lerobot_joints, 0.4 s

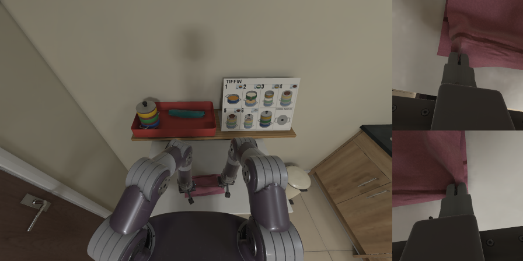R joints -2 61 49 71 -1 -8 -5, 395 -177 64, 12 1 -99, 14 -99 1, 2. L joints -26 64 41 79 1 -10 33, 356 48 64, 10 -5 -99, 14 -99 6, 2. Torso joints 893. Base. Head 0 48. Camera 22 -1 1017, 67 0 -74, 0 -100 0
{"right_j1.pos": -2.0, "right_j2.pos": 60.7, "right_j3.pos": 48.9, "right_j4.pos": 71.3, "right_j5.pos": -1.1, "right_j6.pos": -7.8, "right_j7.pos": -4.8, "right_grip.pos": 2, "left_j1.pos": -25.7, "left_j2.pos": 64.4, "left_j3.pos": 41.0, "left_j4.pos": 78.8, "left_j5.pos": 0.5, "left_j6.pos": -10.5, "left_j7.pos": 33.2, "left_grip.pos": 2, "t1.pos": 892.7, "forward.pos": 0.0, "left.pos": 0.0, "turn_left.pos": 0.0, "pan.pos": -0.1, "tilt.pos": 48.0}

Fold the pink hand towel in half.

{"right_j1.pos": -2.0, "right_j2.pos": 61.9, "right_j3.pos": 49.0, "right_j4.pos": 70.4, "right_j5.pos": 1.6, "right_j6.pos": -7.4, "right_j7.pos": -8.2, "right_grip.pos": 0, "left_j1.pos": -26.5, "left_j2.pos": 55.7, "left_j3.pos": 62.8, "left_j4.pos": 59.4, "left_j5.pos": -0.9, "left_j6.pos": -3.6, "left_j7.pos": 36.0, "left_grip.pos": 0, "t1.pos": 888.1, "forward.pos": 0.0, "left.pos": 0.0, "turn_left.pos": 0.0, "pan.pos": -0.1, "tilt.pos": 48.0}
